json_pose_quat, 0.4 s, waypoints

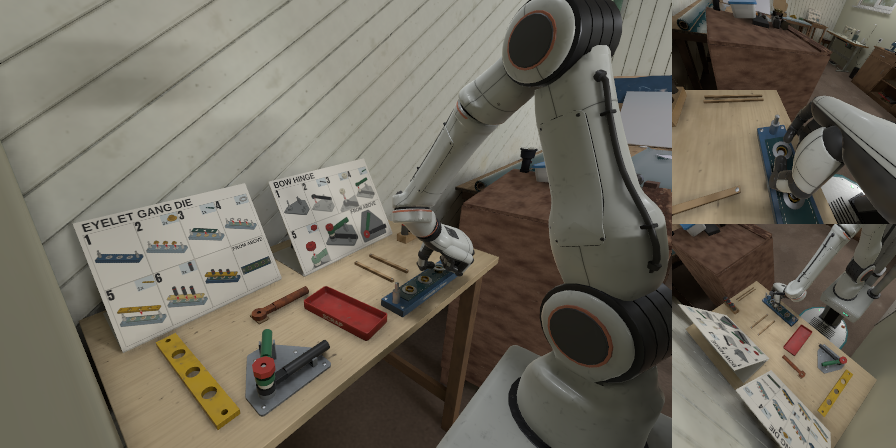R 453 -320 37, 27 -22 -94, -60 -80 1, 16, tips 25 40 155, 24 91 157, 9 63 91, -14 60 82, -31 58 74. Base. Camera 52 484 546, 66 -64 -39, -71 -71 -2
{"arm": {"position": [0.453, -0.320, 0.037], "rotation": [0.063, 0.933, -0.313, 0.165], "gripper": 0.016, "thumb": [0.025, 0.040, 0.155], "index": [0.024, 0.091, 0.157], "middle": [0.009, 0.063, 0.091], "ring": [-0.014, 0.060, 0.082], "little": [-0.031, 0.058, 0.074]}, "base": [0.000, 0.000, 0.000]}

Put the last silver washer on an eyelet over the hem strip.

{"arm": {"position": [0.453, -0.320, 0.026], "gripper": 0.001, "thumb": [0.025, 0.043, 0.154], "index": [0.025, 0.087, 0.155], "middle": [0.009, 0.062, 0.094], "ring": [-0.014, 0.060, 0.084], "little": [-0.030, 0.058, 0.076]}}
